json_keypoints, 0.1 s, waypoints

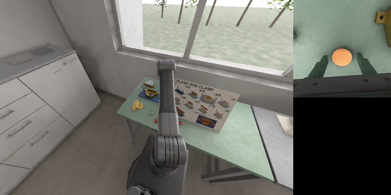R 768 218 870, 0 0 -100, 0 100 0, 69. Base. Camera -94 35 1564, 62 29 -73, 42 -91 0
{"arm": {"points": [767.4, 217.5, 990.3, 767.8, 173.6, 870.2, 767.9, 262.1, 870.4]}, "base": [0.0, 0.0, 0.000]}

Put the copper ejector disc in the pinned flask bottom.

{"arm": {"points": [767.4, 217.7, 987.1, 767.7, 173.6, 867.1, 767.4, 262.1, 867.1]}, "base": [0.2, -0.2, 0.000]}
